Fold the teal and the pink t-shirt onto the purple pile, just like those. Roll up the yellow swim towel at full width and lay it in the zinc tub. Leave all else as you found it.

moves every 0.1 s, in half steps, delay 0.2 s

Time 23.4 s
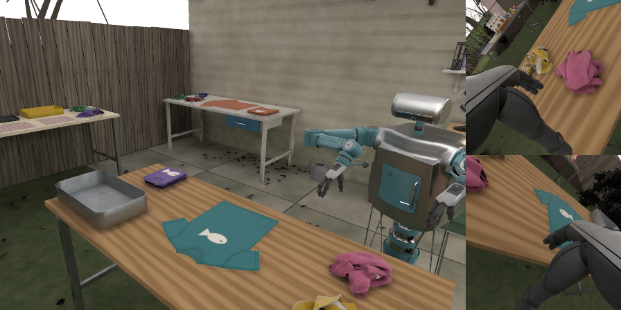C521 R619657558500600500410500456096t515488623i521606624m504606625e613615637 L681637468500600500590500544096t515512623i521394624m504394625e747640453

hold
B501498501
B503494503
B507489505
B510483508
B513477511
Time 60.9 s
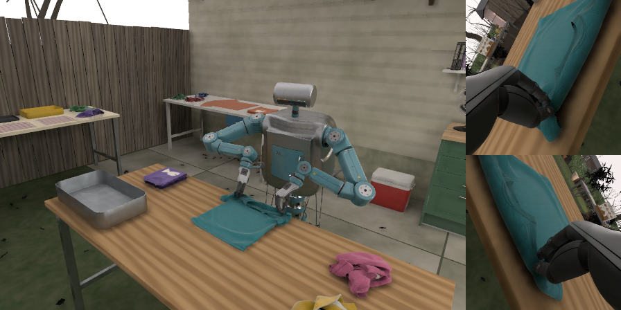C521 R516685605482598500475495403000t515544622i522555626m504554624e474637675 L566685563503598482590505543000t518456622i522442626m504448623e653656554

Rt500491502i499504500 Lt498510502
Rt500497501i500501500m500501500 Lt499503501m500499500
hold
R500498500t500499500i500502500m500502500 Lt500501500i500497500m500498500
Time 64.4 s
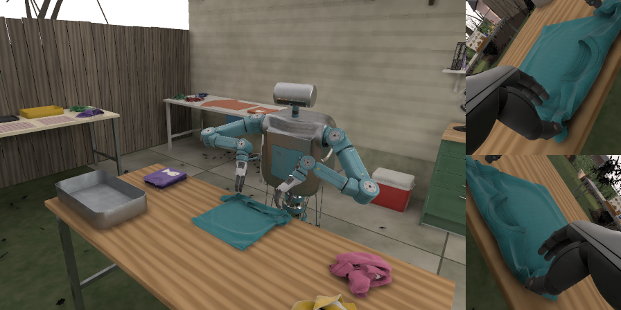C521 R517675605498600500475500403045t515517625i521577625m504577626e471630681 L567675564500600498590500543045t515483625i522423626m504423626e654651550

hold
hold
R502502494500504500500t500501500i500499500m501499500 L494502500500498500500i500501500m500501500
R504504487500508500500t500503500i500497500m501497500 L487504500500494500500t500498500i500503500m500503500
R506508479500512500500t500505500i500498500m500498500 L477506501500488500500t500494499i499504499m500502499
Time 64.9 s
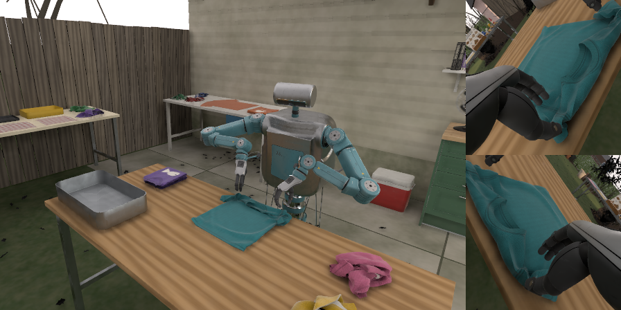C521 R517675605500600500474499403046t515517625i521577625m504577626e471630681 L567675564500600500590500543045t515483625i522423626m504423626e653651550

R508510473502514501500t501511498i500494499m500497499 L470510504500484500500t500497500i500503500m500503500
R511514470500516500500t500502500i500499500m500499500 L467514505498482499500t500495499i500504499m500502499
R510518467500518500500t501508498i500494499m500496499 L468518503498482499500t501489498i500508499m500505499
R509522469500518500500t500498500i500499500m500498500 L470522504499484502500t500499500i500501500m500501500
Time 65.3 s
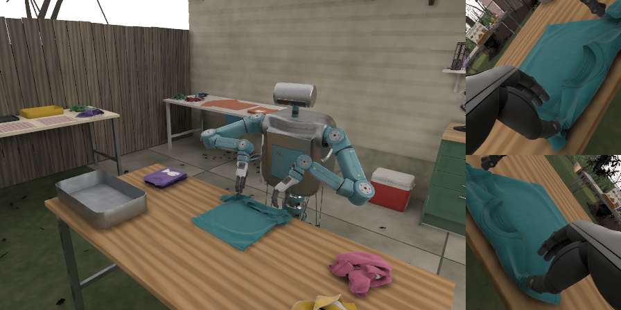C521 R518676600500600500466500406035t515524624i521573625m504574625e473633672 L562676565500600500586500551038t515479624i521427625m504426625e645655551

R509524471500516500500t500502500i500499500m500499500 L472524504499484502500t500494499i500504500m500503500
R507528477500514500500t500509498i500495499m500497499 L476530503500486500500t499503501i500498501m500501501
R506532481500512500500t499500500i500500501m500499500 L479532502500488500500t500497500i500503500m500501500
R503532488t500507499i500495500m500497500 L487532500t500503501i500498500m500501500
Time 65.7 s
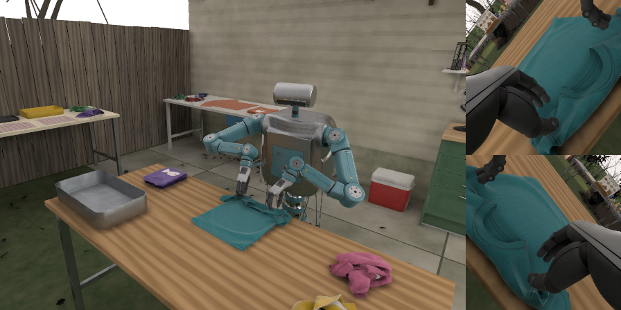C521 R520681594500600500455500411031t516525624i521571625m504572625e477638665 L555681565500600500579500561028t515473624i521432625m504429625e638660554

R501528496t500494502i500502501m500500501 L496528499
R500522500i500501500e501504504 L500522500
R500516500t500494501 L500516500500500500500
R500508500 L500508500t500501500
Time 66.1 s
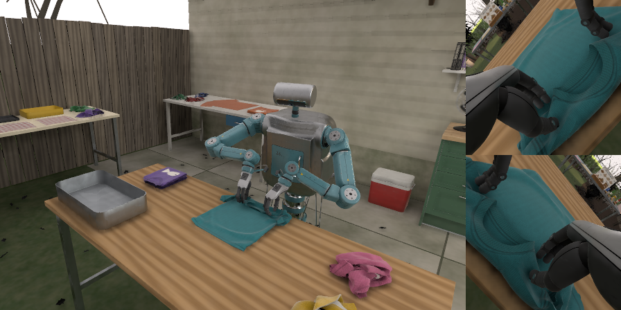C521 R521688592500600500451500413026t515528624i521568625m504570625e479641664 L553688565500600500576500565030t515475624i521430625m504430625e638662557

hold
hold
hold
hold
hold
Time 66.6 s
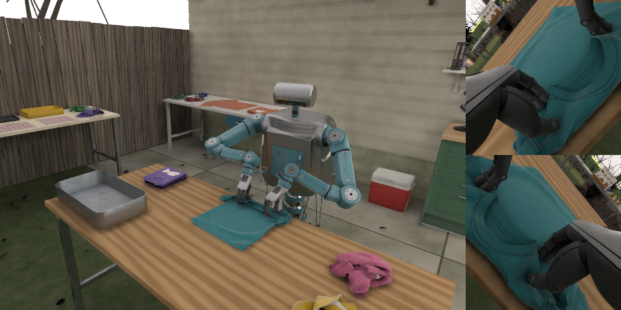C521 R521689592500600500451500413029t515525624i521570625m504570625e479641664 L553689565500600500576500565030t515475624i521430625m504430625e638662557

Rt500501500m500499500 Lt500499500
Rt500503500i500499500 Lt500498500
Rt500509498i500495499m500497499 L502500501t501491498i500505499m500502499
R501500502t500502500i500496500m500496500 L501500502t500497500i500504500m500504500
Rt500508498i500495499m500497499 L501500502t500492498i500504499m500502499
R501500502t500498501i500500501m500499501 L501500502t501482494i499511497m500506498
R502500501t500501501i500497501m500496501 Lt503469487i499519493m500510496
R502500501t500506499i500495499m500497500 L501500502t503473488i499518494m500510497
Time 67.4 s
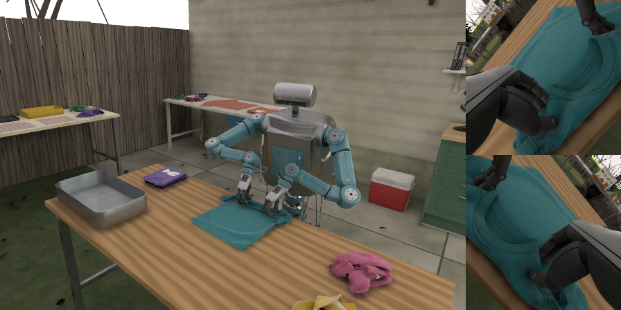C521 R521689593500600500451500413019t515532623i521565625m504566625e479641664 L554689566500600500576500565015t516465622i521437624m504434624e638662557

R501500502t500500501i500498500m500498500 L501500502m500507498
R501500502t500501500i500498500m500499500 L501500502t503482491i500515494m500505499
R501500502t501510497i500492498m500495498 L501500502t503481491i500517494m500504500
Rt503525490i499482493m500490496 Lt503480490i499518493m501504500
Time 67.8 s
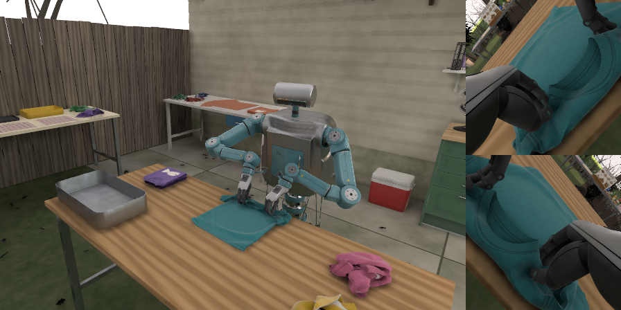C521 R521689593500600500451500413015t515533624i521562625m504563625e479641664 L554689566500600500576500565000t516455619i520441623m504444621e639662557

R502500501t504532485i499479491m500488495 L502500501t502480490i498519493m501504500
R502500501t503525487 L503500503t503479489i498520492m500504499
R503500503t503525487i499482492m500493498 Lt503478489m500504499
Rt503525487 Li500521491m500504498
